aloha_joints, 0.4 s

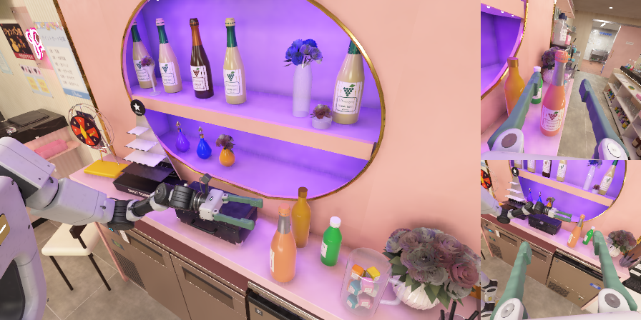R joints 21 69 32 123 -59 38 -120, 422 -332 413, 40 89 -21, 87 -31 38, 124. L joints 42 19 -20 106 -23 -28 -141, 709 111 260, 85 -53 -1, -53 -85 0, 80. Torso joints 573. Camera 583 -468 843, 14 83 -55, 98 -21 -7
[0.727, 0.331, -0.356, 1.845, -0.405, -0.492, -2.465, 0.64, 0.364, 1.197, 0.562, 2.149, -1.036, 0.657, -2.086, 1.00, 0.573]

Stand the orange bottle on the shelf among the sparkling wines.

[0.821, 0.258, -0.405, 1.690, -0.359, -0.474, -2.518, 0.64, 0.364, 1.196, 0.563, 2.149, -1.036, 0.658, -2.087, 1.00, 0.573]
